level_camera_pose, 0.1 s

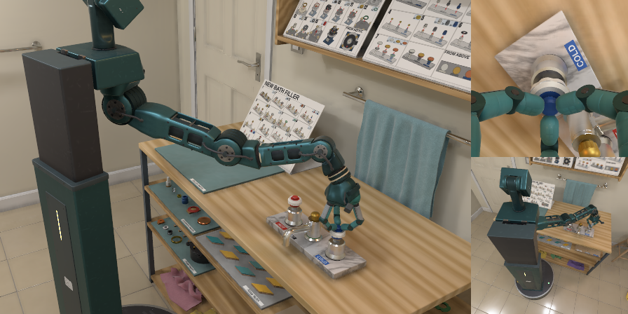R 305 783 1199, 0 100 0, -85 0 52, 14, tips 0 -15 136, 14 8 137, -13 7 137. Base. Camera 899, 1 42 91, 100 -1 0
R576696550500600500415500552014t500500500i500500500m500500500 B500500500

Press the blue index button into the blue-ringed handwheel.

R576697550500600500415500552000t500511492i482490484m518491486
